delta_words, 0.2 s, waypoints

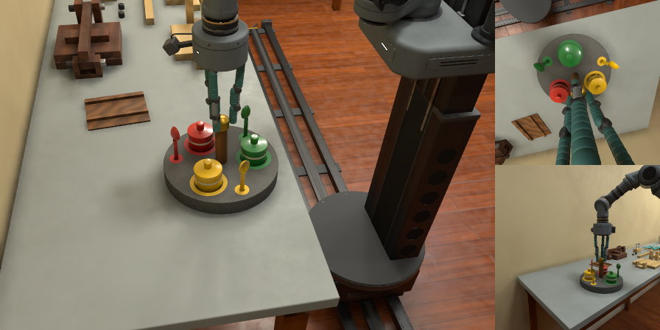R -34 615 800, 0 100 0, 66 0 -75, 33. Base. Camera 1647, 2 68 73, 100 -3 0

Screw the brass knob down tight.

R up 2 ccw 7 open 10 B500500500
